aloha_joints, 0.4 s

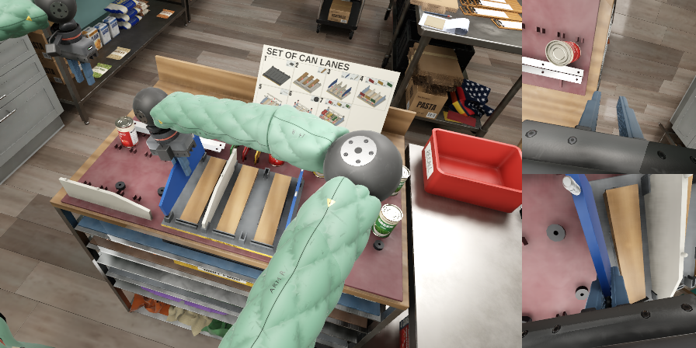R joints 116 8 -105 103 -71 90 -104, 633 148 76, 5 -27 -96, 22 -94 27, 8. L joints 139 69 -125 103 -72 98 42, 688 533 195, 0 0 -100, -23 97 0, 26. Torso joints 527. Camera 190 -282 756, 60 27 -75, 48 -87 7
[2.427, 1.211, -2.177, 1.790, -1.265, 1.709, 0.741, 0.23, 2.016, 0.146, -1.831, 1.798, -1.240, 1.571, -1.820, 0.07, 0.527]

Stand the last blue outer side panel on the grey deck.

[2.428, 1.212, -2.177, 1.791, -1.265, 1.709, 0.741, 0.23, 2.004, 0.144, -1.838, 1.799, -1.254, 1.563, -1.815, 0.00, 0.527]
